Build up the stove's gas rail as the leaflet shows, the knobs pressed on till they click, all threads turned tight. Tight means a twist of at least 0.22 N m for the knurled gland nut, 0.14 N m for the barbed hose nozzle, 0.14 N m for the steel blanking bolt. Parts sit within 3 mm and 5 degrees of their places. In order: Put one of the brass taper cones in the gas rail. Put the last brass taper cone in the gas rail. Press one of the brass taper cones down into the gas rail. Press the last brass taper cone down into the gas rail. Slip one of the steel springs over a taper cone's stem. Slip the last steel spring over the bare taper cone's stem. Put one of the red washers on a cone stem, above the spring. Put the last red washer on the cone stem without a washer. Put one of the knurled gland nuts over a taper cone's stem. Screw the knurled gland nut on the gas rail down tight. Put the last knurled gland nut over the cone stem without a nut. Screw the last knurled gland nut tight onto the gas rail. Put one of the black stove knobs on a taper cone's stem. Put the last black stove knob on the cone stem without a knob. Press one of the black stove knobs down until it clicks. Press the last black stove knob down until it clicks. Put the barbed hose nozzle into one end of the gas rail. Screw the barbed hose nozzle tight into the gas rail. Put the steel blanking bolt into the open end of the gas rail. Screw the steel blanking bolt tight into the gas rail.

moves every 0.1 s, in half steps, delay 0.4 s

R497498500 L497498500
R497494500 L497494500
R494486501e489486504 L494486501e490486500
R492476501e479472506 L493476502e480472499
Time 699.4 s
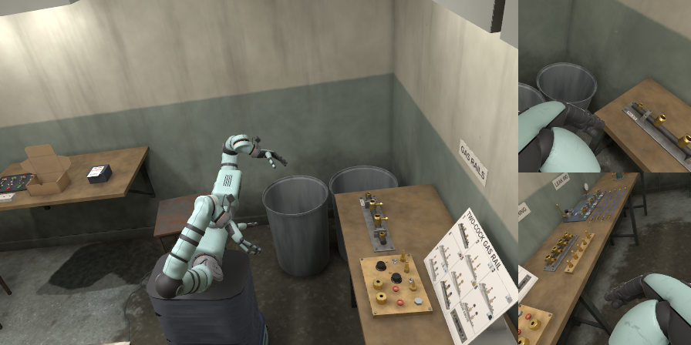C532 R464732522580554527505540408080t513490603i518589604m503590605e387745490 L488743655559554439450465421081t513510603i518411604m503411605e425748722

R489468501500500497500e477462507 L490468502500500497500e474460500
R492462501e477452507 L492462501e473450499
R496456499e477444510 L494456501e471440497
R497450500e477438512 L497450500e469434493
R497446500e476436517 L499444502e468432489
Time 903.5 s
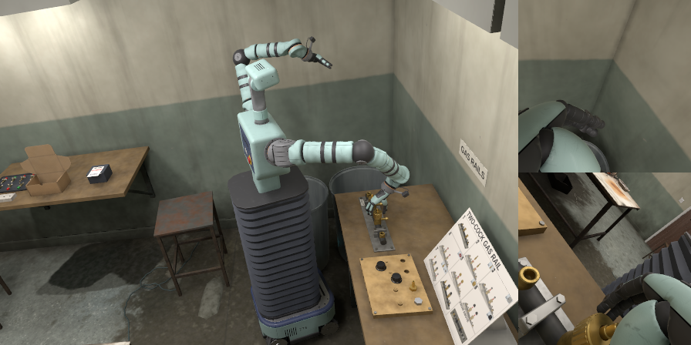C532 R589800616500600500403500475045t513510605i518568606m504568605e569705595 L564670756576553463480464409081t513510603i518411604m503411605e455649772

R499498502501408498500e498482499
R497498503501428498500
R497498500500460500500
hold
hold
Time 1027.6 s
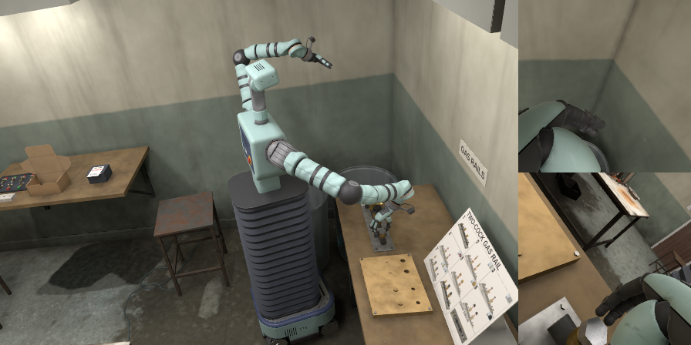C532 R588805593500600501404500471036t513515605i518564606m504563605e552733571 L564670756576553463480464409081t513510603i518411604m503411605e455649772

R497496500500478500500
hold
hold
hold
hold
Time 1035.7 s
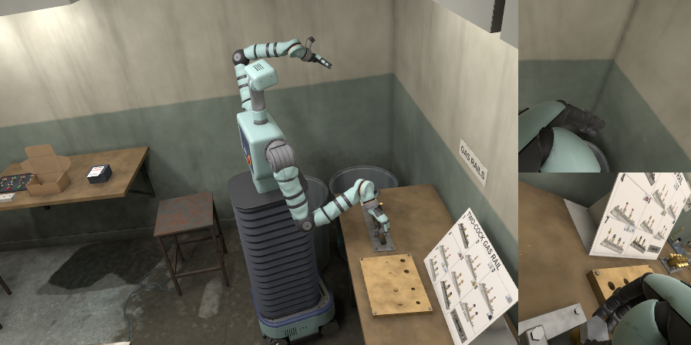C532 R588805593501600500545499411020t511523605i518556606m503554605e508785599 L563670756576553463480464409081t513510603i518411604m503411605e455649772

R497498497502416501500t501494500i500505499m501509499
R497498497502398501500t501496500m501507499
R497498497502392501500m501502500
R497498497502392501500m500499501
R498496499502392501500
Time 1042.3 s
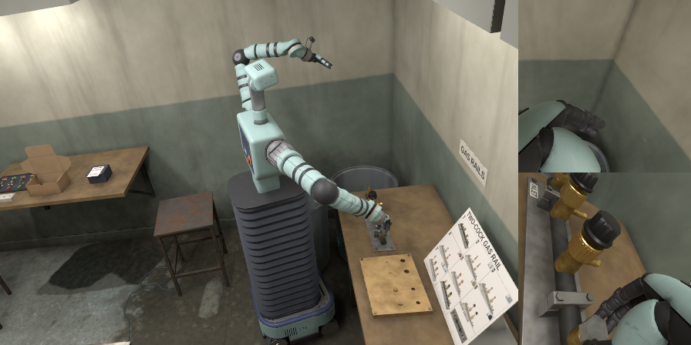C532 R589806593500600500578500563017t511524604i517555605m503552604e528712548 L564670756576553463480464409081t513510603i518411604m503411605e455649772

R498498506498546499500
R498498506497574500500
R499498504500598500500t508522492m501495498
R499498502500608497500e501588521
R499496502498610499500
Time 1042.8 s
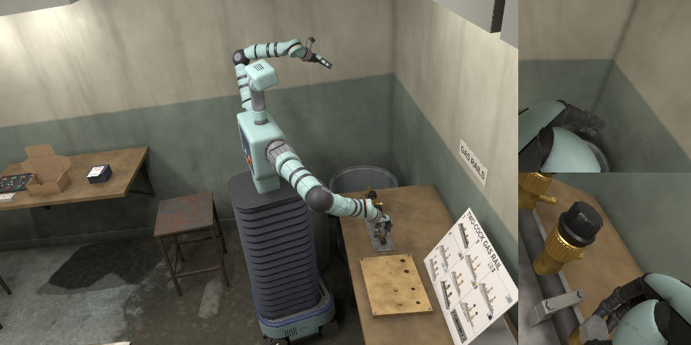C532 R589806593499600501593500536017t510524604i519555605m503553605e522718546 L564670756576553463480464409081t513510603i518411604m503411605e455649772

R499498504499610502500
R499498504499600502500
R500496503497578500500e528568551
R500496503497552500500
R500496503499526502500
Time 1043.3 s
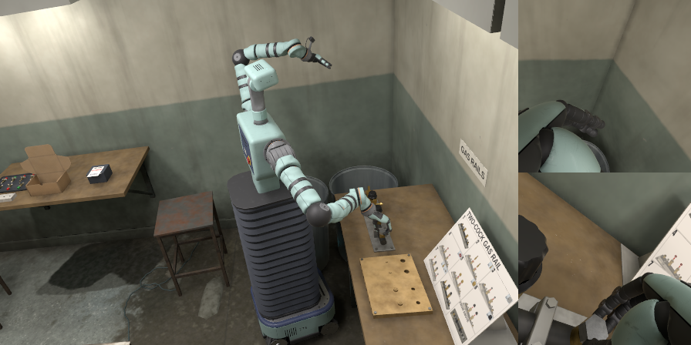C532 R588806593501600501584500445017t512524604i519555605m504552604e520738550 L563670756576553463480464409081t513510603i518411604m503411605e455649772

hold
hold
hold
Rt504514496i499491497m500498499
Rt501502500i500498500m500499500
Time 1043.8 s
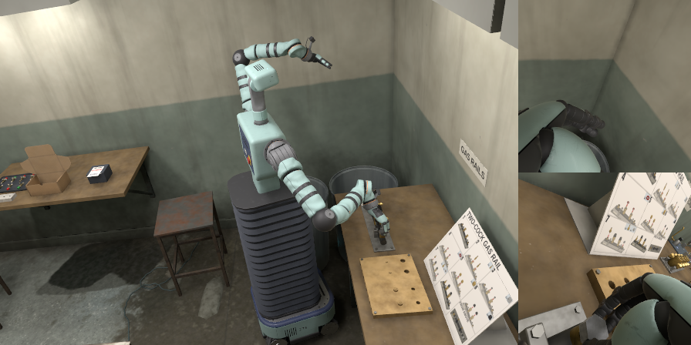C532 R588806593501600500545500411017t512524604i519555605m503552605e526754560 L564670756576553463480464409081t513510603i518411604m503411605e455649772

R500496500500496500500t500499500i500501500m500501500
R500496500500488500500t500499500i500501500m500501500
R500498500499470502500t501498500i500502500m500502500
R500498500499450502500t501498500i500503500m500503500
R500496500500424500500t501493500i500507500m500508500
R499496502502402501500t501492500i499505500m501509500
R497496500502392501500t501494500e479398452
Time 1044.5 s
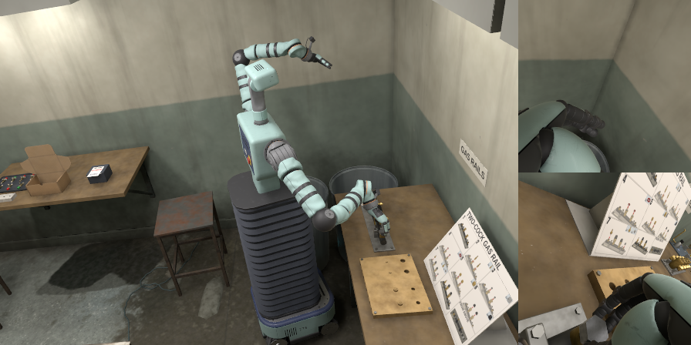C532 R588806593501600500548500413021t511522605i519557605m503554605e525753560 L564670756576553463480464409081t513510603i518411604m503411605e455649772

R497496500502390501500t500498500m500502500
R497498500502390501500t500501500
R497496503502396501500
R500494500503424500500
R501494498503456500500
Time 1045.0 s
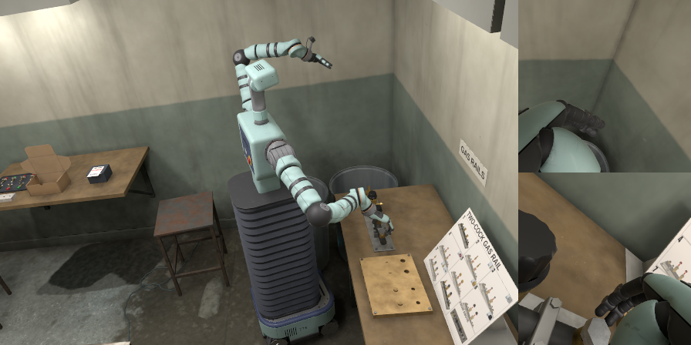C532 R589806593500600500595500469036t513514605i518563606m504563605e520735548 L564670756576553463480464409081t513510603i518411604m503411605e455649772

R500496500501470498500
R497496503500472500500
R497496503502472501500
R497496500502472501500
R500496497498474499500
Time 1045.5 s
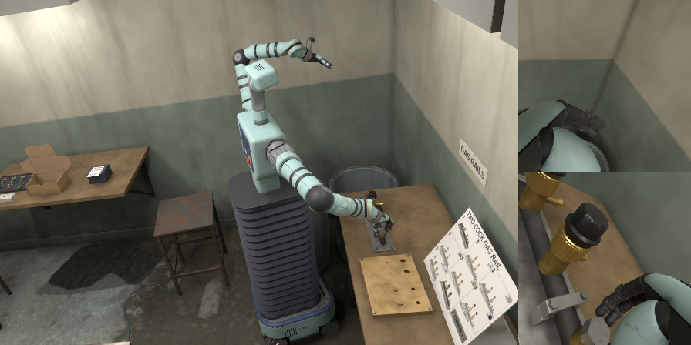C532 R589806593499600500589500547035t513515605i518563605m503563605e523717546 L564670756576553463480464409081t513510603i518411604m503411605e455649772

R500498500497464500500
R497498503499440502500
R496496505503422500500e500548503
R497494503503410500500
R497494503501398498500
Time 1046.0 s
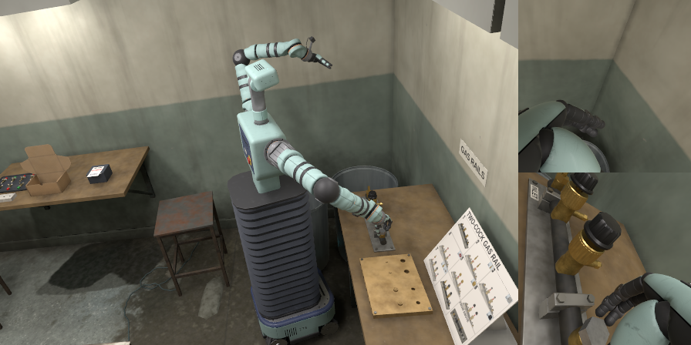C532 R589806593500600500574500567035t513515605i518563605m503563605e529711549 L564670756576553463480464409081t513510603i518411604m503411605e455649772

R497496503500392500500
R497498503499392502500
R497498503497392500500e565528553
R496496502497390500500
R496494502497390500500
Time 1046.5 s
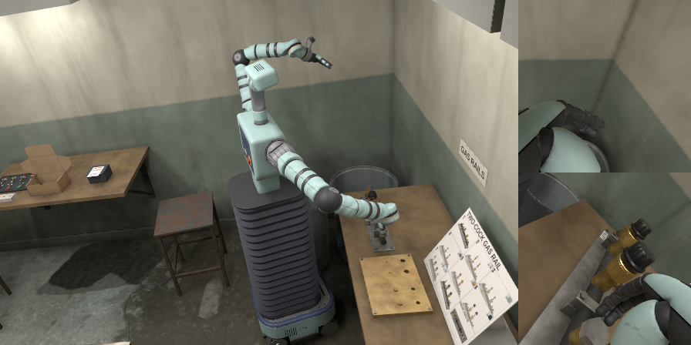C532 R589806593500600501508499600035t513515605i518563605m503563605e531724551 L564670756576553463480464409081t513510603i518411604m503411605e455650772

R497496500497392500500
R497498500497392500500
R497498500496390499500
R498496499497390497500e519496521
R498496499498392499500
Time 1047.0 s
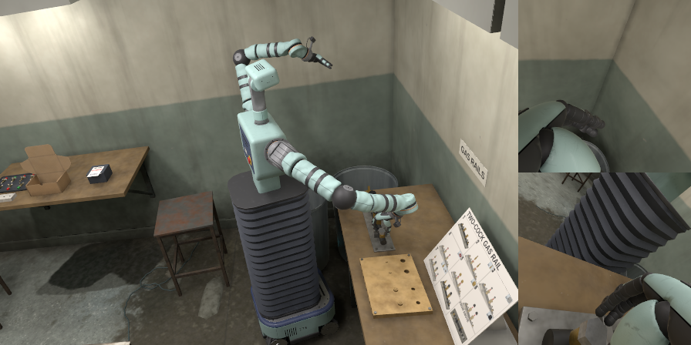C532 R588806594500600501418499558035t513515605i518563605m503563605e546732564 L564670756576553463480464409081t513510603i518411604m503411605e455649772

R497496500498392499500
R496498499498392499500
R498498499498408499500
R498498499498430499500
R497498500498458499500
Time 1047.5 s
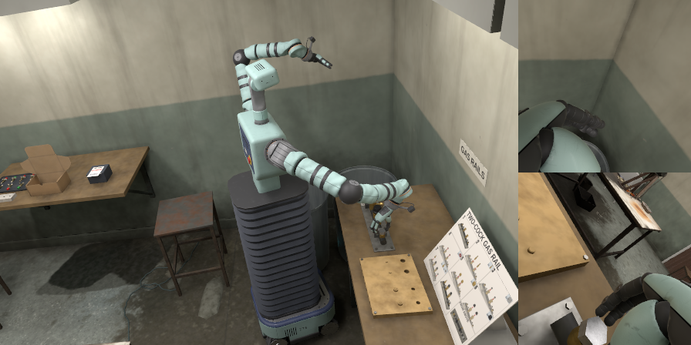C532 R588806593500600501409500459035t513515605i518563605m503563605e552733571 L564670756576553463480464409081t513510603i518411604m503411605e455649772

hold
R500496500500498500500
hold
Rt500502500i500498500m500499500
Rt500506500i500494500m500495500
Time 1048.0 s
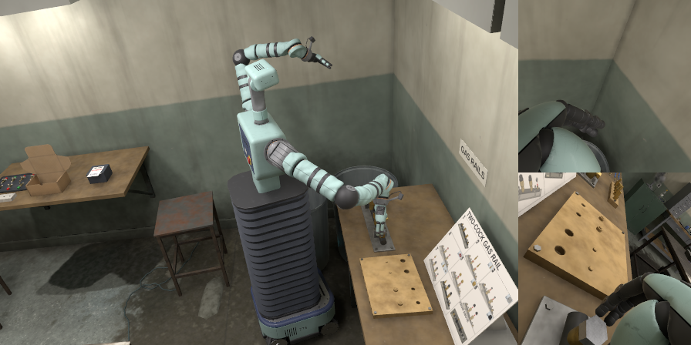C532 R588806593500600500462500408035t513515605i518563605m503563605e548736568 L564670756576553463480464409081t513510603i518411604m503411605e455649772

hold
Rt500505500i500494500m500495500
R497498500t500505500i500494500m500495500
Rt500505500i500494500m500495500
Rt500500499i500499499m500495500
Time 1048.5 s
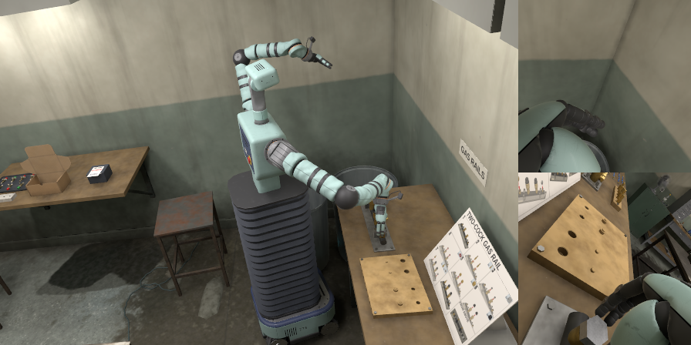C532 R588806593500600500463500407032t513517605i518561606m503562605e548736568 L564670756576553463480464409081t513510603i518411604m503411605e455649772

Ri500500499m500495500
Rt500508498i500493498m500499499
Rt501517496i499487497m500498498
Rt501518495i499486496m500497498
R497496500500518500500i499487496
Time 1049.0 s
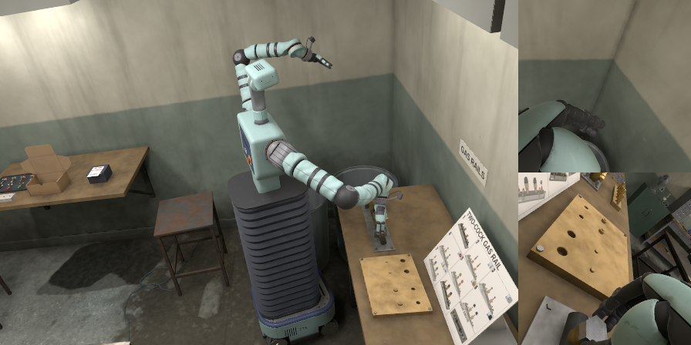C532 R588806593500600500463500407021t513522605i518556606m503555605e548736568 L564670756576553463480464409081t513510603i518411604m503411605e455649772

R497498500500544500500i499486496
R497498500500572500500t502517495
R497498500500594500500t503518495i499486496
R497498500500606500500t504520494i499485495m501497499
R496498502500608500500t504523492i499484494m501496498
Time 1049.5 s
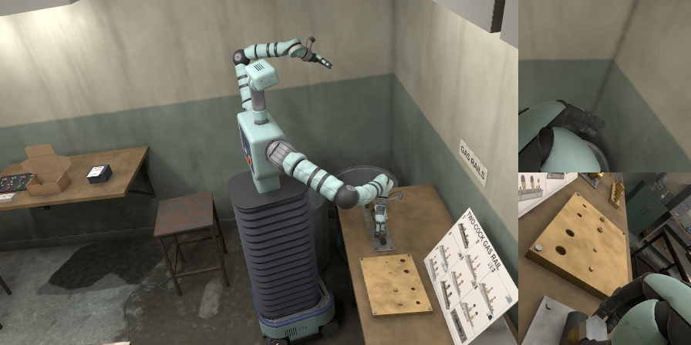C532 R588806593500600500457500409018t512523604i518555606m503553604e549736568 L564670756576553463480464409081t513510603i518411604m503411605e455649772

R497498500500608500500t505523492
R497498500500608500500m500497499
R497498500501608498500
R497498500501606498500
R496498502500606500500
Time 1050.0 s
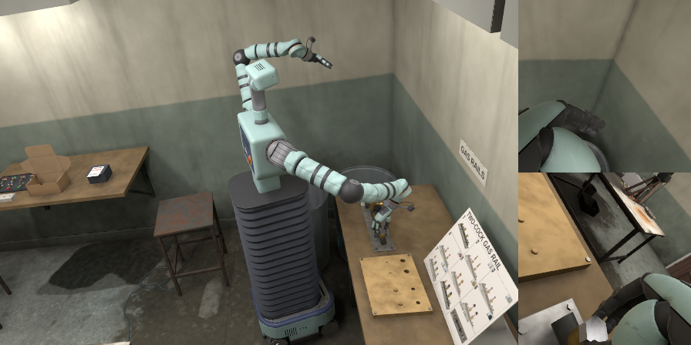C532 R588806593500600499403499475017t511523604i518554606m504552604e553732571 L564671756576553463480464409081t513510603i518411604m503411605e455649772

R496498502500608500500
R497498500501608498500e443472446
R496498502501606498500
R496498502498608499500t507523492
R496498502498608499500
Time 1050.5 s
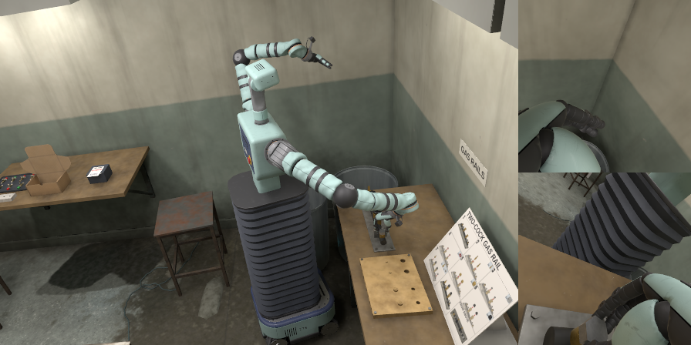C532 R589806594499600499428500570017t511523604i518554605m503552604e545731563 L564670756576553463480464409081t513510603i518411604m503411605e455649772

R496498502501598498500
R496498502500586497500
R496500502498576499500
R497498503500556497500e524442512 Le500500500
R492498509503534500500e512472507 Le500500500
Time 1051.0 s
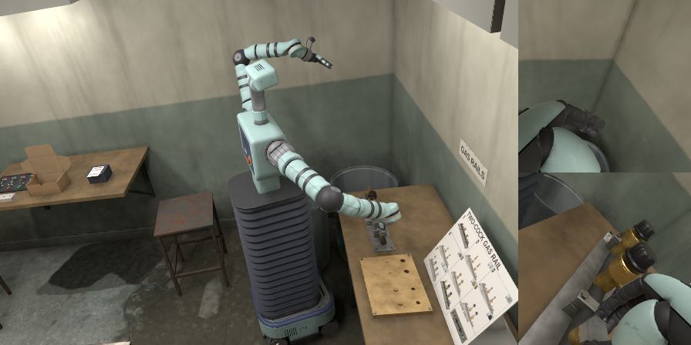C532 R589806593499600499524501597017t512523604i518554605m503552604e530721550 L564670756576553463480464409081t513510603i518411604m503411605e455649772

R494498508503526500500e478518490 Le500500500
R496498505500526500500e463534483
R496496505498526499500
R496496505497526497500
R496498505498526499500
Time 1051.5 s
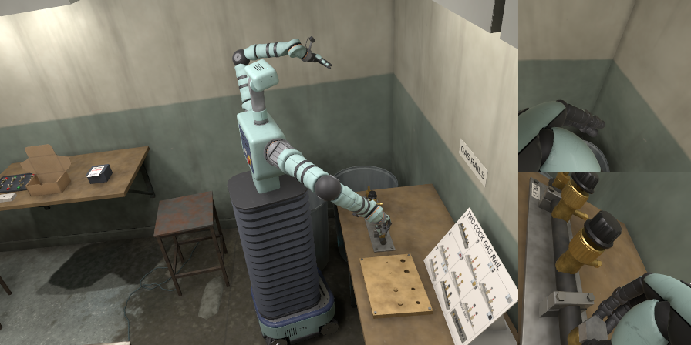C532 R589806593499600501576500565017t512523604i518554605m503552604e530710549 L564670756576553463480464409081t513510603i518411604m503411605e455649772

R498498506498528499500
R497498507498556499500t507523492
R496498505498588499500
R497498503500604497500
R497498503497608497500
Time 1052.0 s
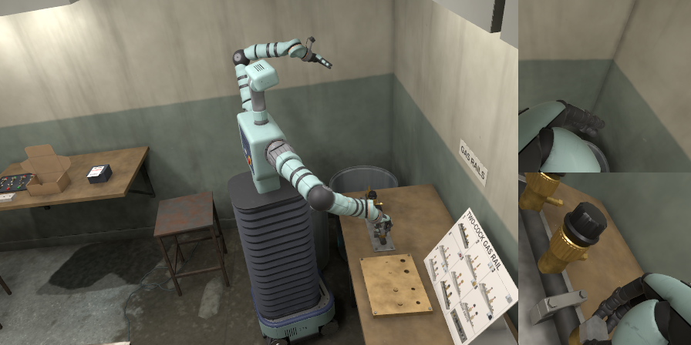C532 R589806593499600501591501542017t512524604i518555605m503552604e523717546 L564670756576553463480464409081t513510603i518411604m503411605e455650772

R499498504498608499500
R499498504498606499500
R499496504496590499500
R500498503496568499500
R500498503497538500500t506522492i499482494
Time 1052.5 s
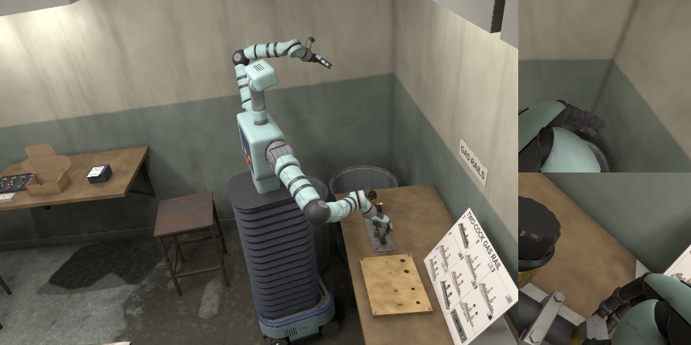C532 R588806593500600501593501464017t513524604i518555605m503552604e519736549 L563670756576553463480464409081t513510603i518411604m503411605e455649772

R500496503497514500500
hold
hold
R502496501500498500500t505518494i498485495m500497499
Rt502507499i499494499m500499500
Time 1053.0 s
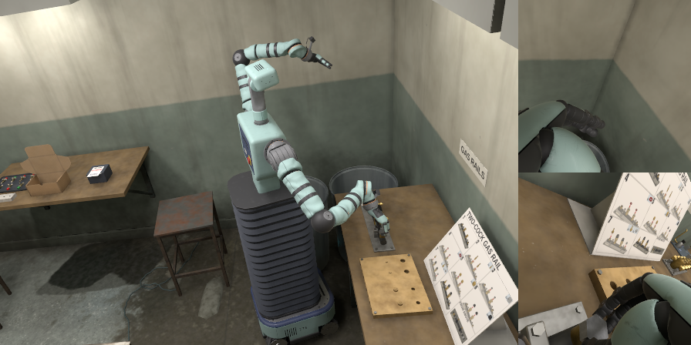C532 R588806593500600500546500411017t513524604i518555606m503552604e524756561 L564670756576553463480464409081t513510603i518411604m503411605e455649772

R502496501498494499500t500499500i500501500m500501500
R502496501498488499500t500499500m500501500
R502496501500472500500t500499500i500502500m500502500
R500496500500450500500t501498500i500502500m500503500
R500496500500424500500t501495500i500505500m500505500
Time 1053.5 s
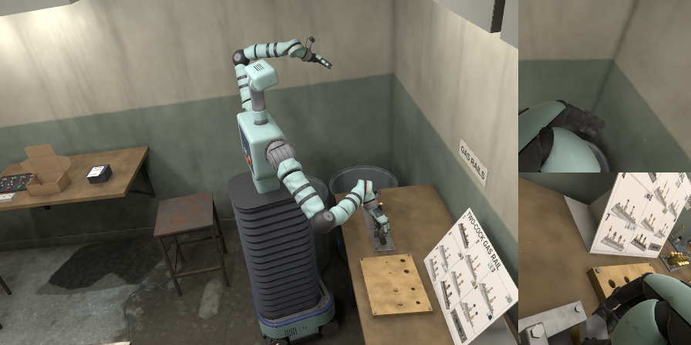C532 R588806593500600500545500411018t513524604i519556606m503553605e524756562 L563670756576553463480464409081t513510603i518411604m503411605e455649772

R500496500500402500500t500492499i500506499m501509500e474410443
R499496502501394498500t500495499i499504499
R499494502501390498500t500497500m500504501
R499496502502390501500m500501500
R499496502502396501500
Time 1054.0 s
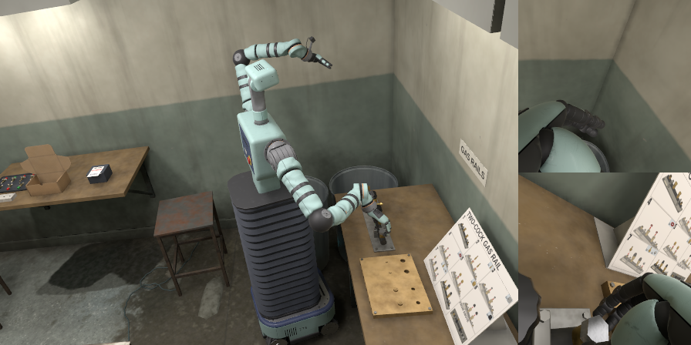C532 R588806593500600500574500433025t513520605i519559606m503557605e521748554 L564670756576553463480464409081t513510603i518411604m503411605e455649772

R502494501501422498500
R502494501501450498500
R499496502503462500500
R499496502502464501500
R497496500500464500500
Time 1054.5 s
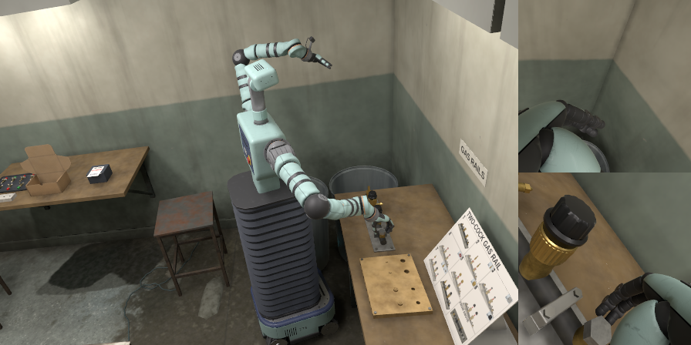C532 R588807593499600500596501528036t513515604i518563605m503563605e520723546 L563670756576553463480464409081t513510603i518411604m503411605e455649772

R500496497498462499500
R500498500497450500500
R496496505502436501500
R496494505503426500500
R497496503503412500500
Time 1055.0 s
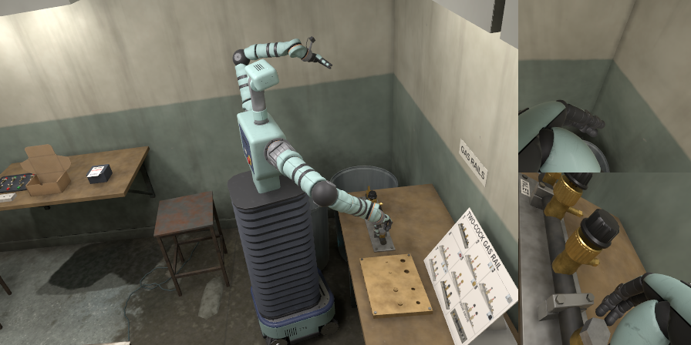C532 R589806593499600501577500563036t513515605i518563605m503563605e527713548 L564670756576553463480464409081t513510603i518411604m503411605e455649772

R497496503500400500500
R497496503500394500500
R497496503499392502500
R497498503497392500500
R497496503497392500500e564514555
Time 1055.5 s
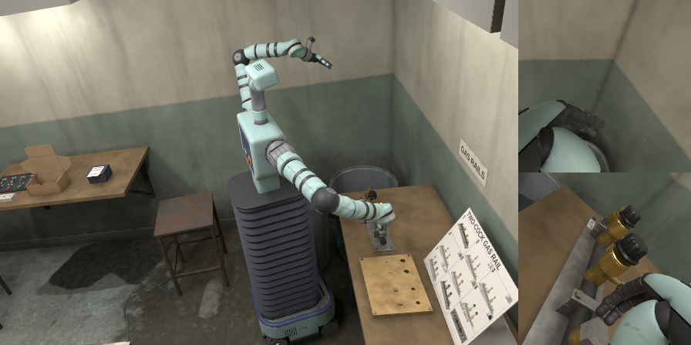C532 R589806593500600501525500597036t513515605i518563605m503563605e528724549 L564670756576553463480464409081t513510603i518411604m503411605e455649772

R496496502497392500500
R496496499497392500500
R496496499496392499500
R497496500497392497500
R498496499498392499500e519496521
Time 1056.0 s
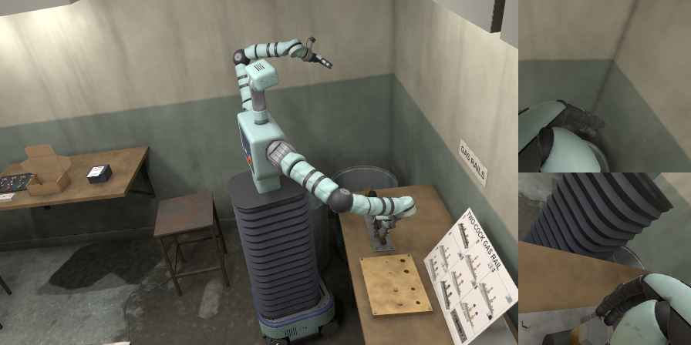C532 R589806594499600501431499572036t513515605i518563605m503563605e544733562 L564671756576553463480464409081t513510603i518411604m503411605e455649772

R498498499497392500500
R498498499496394499500
R498496499498396499500
R497496500498416499500
R497496500498440499500
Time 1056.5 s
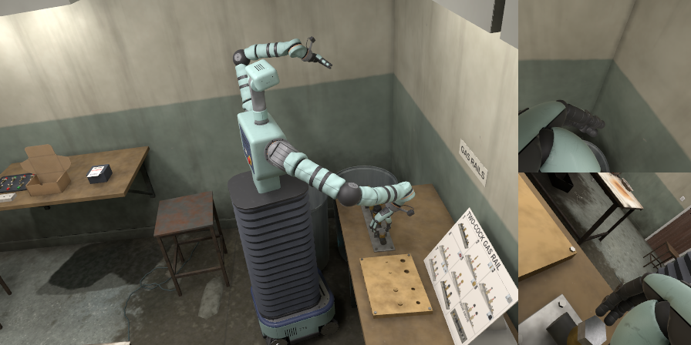C532 R588806594500600501403500477036t513515605i518563605m503563605e552735571 L564670756576553463480464409081t513510603i518411604m503411605e455649772

R498498499500468500500
hold
hold
hold
Rt500503500i500498500m500498500
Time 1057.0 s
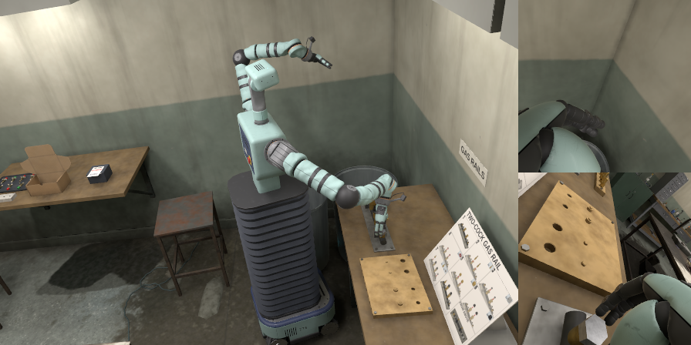C532 R588806593500600499453499412036t513515605i518563605m503563605e549737569 L564670756576553463480464409081t513510603i518411604m503411605e455649772

Rt500506500i500496500m500496500
Ri500496500m500496500
Rt500505500i500496500m500496500
Rt499504500i500496500m500496500
Rt499504500i500496500m500496500
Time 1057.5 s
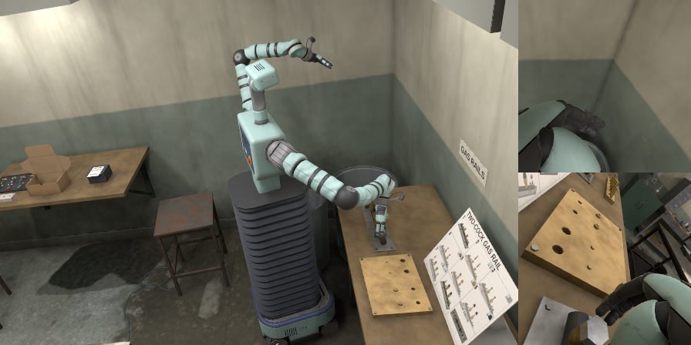C532 R588806593500600500456500410035t513515605i518563605m503563605e548737569 L564670756576553463480464409081t513510603i518411604m503411605e455649772

Rt500499500i500496500m500496500
Rt500499500i500501500m500496500
Rt500502499i500499500m500501500
Rt501513497i499493498m500498499
Rt502520494i499488497m500495498
